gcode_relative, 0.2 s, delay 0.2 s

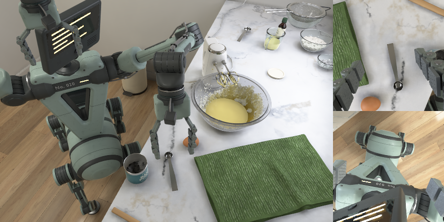R 280 -7 303, 0 0 -100, 0 -100 0, 116. L 620 218 162, 33 -8 -94, -23 -97 0, 80. Camera 960 48 720, -63 27 -73, 39 92 0

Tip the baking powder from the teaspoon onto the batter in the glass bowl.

T2 G91 G1 X-0.4 Y-0.1 Z0.6
